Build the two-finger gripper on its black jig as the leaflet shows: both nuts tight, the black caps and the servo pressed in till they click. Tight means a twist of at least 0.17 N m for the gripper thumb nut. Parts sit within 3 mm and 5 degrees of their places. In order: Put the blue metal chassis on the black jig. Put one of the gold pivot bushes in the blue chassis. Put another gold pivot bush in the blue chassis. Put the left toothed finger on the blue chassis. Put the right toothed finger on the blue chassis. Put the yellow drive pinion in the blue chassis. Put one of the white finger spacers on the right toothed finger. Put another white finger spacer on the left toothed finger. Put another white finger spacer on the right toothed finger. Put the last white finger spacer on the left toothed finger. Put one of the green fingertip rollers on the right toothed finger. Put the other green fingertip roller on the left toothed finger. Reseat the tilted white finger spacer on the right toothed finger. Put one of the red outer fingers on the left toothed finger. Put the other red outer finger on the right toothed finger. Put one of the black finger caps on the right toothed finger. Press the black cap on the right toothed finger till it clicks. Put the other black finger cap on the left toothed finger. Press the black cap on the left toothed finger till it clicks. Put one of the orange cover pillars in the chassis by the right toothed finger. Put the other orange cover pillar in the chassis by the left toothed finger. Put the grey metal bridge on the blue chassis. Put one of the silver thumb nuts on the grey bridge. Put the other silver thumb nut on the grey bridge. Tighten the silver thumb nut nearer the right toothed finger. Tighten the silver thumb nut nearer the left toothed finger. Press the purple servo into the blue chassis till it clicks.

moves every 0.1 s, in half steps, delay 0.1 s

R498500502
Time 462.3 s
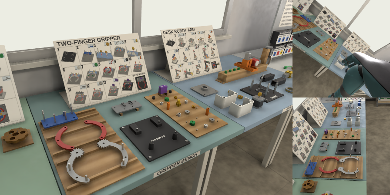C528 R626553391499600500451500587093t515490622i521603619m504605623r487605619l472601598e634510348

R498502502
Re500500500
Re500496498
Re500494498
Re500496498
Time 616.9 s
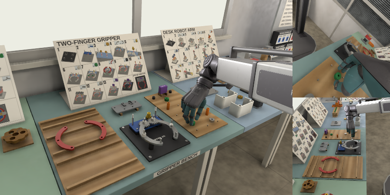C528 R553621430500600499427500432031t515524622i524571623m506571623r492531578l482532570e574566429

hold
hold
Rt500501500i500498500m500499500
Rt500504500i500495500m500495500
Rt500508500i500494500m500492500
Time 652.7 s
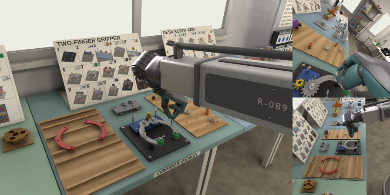C528 R529605415500600501595500531002t515540622i523563623m506552622r492529564l483531557e519552383

Rt501504498i500496499m500502500r499501500l501500502
Rt501503499i500497500r499501501l501500503
Rm500503501r499501502l501500504
Rt501504499i499495499m500501501
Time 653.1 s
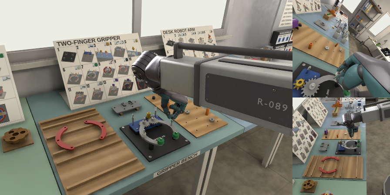C528 R528605415500600501595500531004t515539622i524562623m506554622r492530566l483531559e519551383

Rt501506498m500499500r500500499l501500502
Rt501503499i499496499m500499500r500500499
Ri499497499r499500500l501500502
R500500500m500501500r499500501l500500503
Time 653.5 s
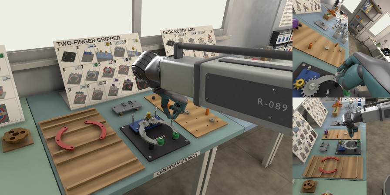C528 R528605415500600501595500531004t515539622i523562623m506554622r492530568l483531560e519551383

R501502496
R501504496r500500501
R502504498t501505499m500499500
R500504500t502506498i500496499r500500498l501500500
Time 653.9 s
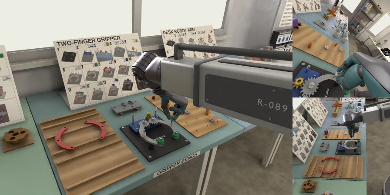C528 R529606414500600501595500531005t515539622i523562623m506554622r492530570l482531562e519552382

R500506502t502507498i500495499m500498500r500500496l501500499
R500506502t501506498l501500498
R502506502t501503499i499496499m500500499r500500498l501500500
R500508502i499497499m500501500r499500500l501500502
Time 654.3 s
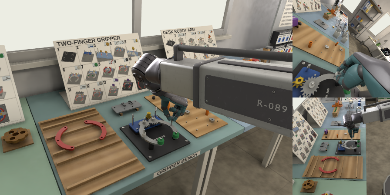C528 R529607414500600501595500531003t515539622i524562623m506553622r492529567l483531560e519553383

R500510502r500500501
R500508500i499496499r500500501l501501503
hold
hold
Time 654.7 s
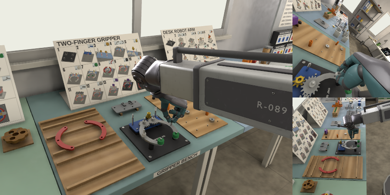C528 R528608413500600501595500531004t516539622i524562623m506554622r492530570l483531562e519554382

hold
R502502502t501504499m500498499
R502506502
R500510502
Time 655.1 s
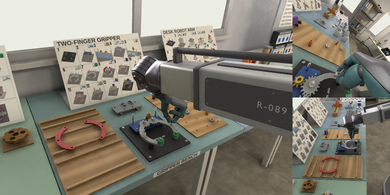C528 R529609413500600501595500531004t516539622i523562623m506553622r492530570l483531562e519555382

R500512502r500500498l501500500
R500512502t501506498i499495499
R500510502t501507497i499494499r500500496l501500499
R500508502t501508497l501500498
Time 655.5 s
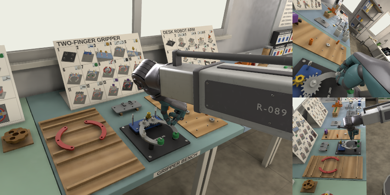C528 R529611414500600501595500531003t516539622i523562623m506553622r492530569l483531561e519557383

Rt501507498r500499496
Rt501505498i500496499r499500497
hold
Rt501503499i500497500m500501501r499500500l500500502
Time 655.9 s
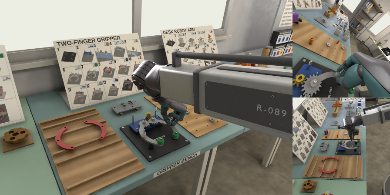C528 R529612414500600501595500531003t515539622i524562623m506553622r492529566l483531559e519557383

Rt501502500i499499500l500500501
R500502502t500501500i499500500m500499500r501500500l501500500
Rt500500499i500501500m500500499r501500499l501500499
R500504502t500499499m500501499
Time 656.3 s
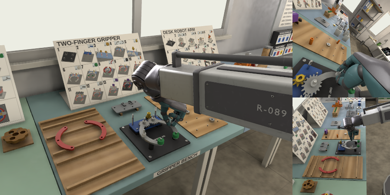C528 R529612414500600501595500531005t515538622i523563623m506553622r493529567l483531559e519557383

Rt500499500i500501500m500502500
Rt500499500i500501500m500502500
Rt500495500i500505500m500505500r499500501l500500501
Rt500491500i500508500m500511501r499500504l500500504
